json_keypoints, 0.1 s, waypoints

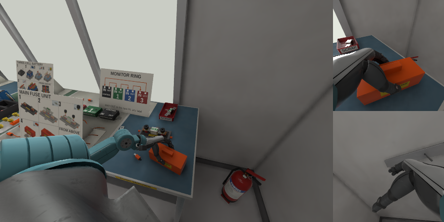R 522 -306 358, 84 31 -44, 34 -94 -1, 96, tips 15 -12 123, 21 106 124, 4 106 125. L 352 280 48, 15 -62 -77, -97 -24 0, 68, tips 15 -5 125, 21 -87 125, 4 -88 125. Base. Head 44 38. Camera 118 60 562, 57 55 -61, 69 -72 0
{"right": {"points": [420.7, -342.8, 410.6, 502.0, -251.1, 358.2, 541.8, -360.1, 357.6], "thumb": [15.0, -12.0, 123.1], "index": [21.2, 105.6, 124.3], "middle": [4.0, 106.3, 125.3]}, "left": {"points": [334.0, 354.5, 140.0, 309.4, 269.2, 48.1, 394.6, 290.0, 47.9], "thumb": [15.4, -4.7, 124.5], "index": [20.8, -86.8, 125.2], "middle": [4.1, -87.9, 125.3]}, "base": [0.0, 0.0, 0.000], "head": [0.767, 0.662]}

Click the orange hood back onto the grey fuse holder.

{"right": {"points": [420.7, -342.8, 410.6, 502.0, -251.1, 358.2, 541.8, -360.0, 357.6]}, "left": {"points": [333.5, 353.8, 146.0, 318.3, 271.1, 53.5, 385.7, 288.0, 53.5], "thumb": [18.3, -47.2, 116.6], "index": [20.4, -64.9, 124.0], "middle": [4.1, -73.4, 123.3]}, "base": [-0.2, -0.3, -0.001], "head": [0.754, 0.661]}
